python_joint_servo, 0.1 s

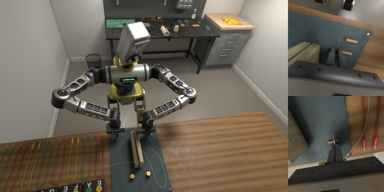R joints 108 33 -118 116 -85 67 79, 376 -116 871, 1 0 -100, -1 -100 0, 1. L joints 93 28 -103 106 -90 78 -104, 402 73 863, 0 -1 -100, 2 100 -1, 10. Torso joints 365. Base. Camera 915 -106 1808, -67 19 -72, 20 98 7
right.servo_j([1.880, 0.584, -2.067, 2.025, -1.476, 1.174, 1.372])
right.gripper.move(0.001)
left.servo_j([1.625, 0.496, -1.791, 1.848, -1.571, 1.360, -1.820])
left.gripper.move(0.010)
torso.move(0.365)
base.move(0.000, 0.000, 0.000)

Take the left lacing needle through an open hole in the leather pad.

right.servo_j([1.875, 0.586, -2.070, 2.024, -1.482, 1.169, 1.372])
right.gripper.move(0.000)
left.servo_j([1.620, 0.497, -1.795, 1.848, -1.578, 1.355, -1.819])
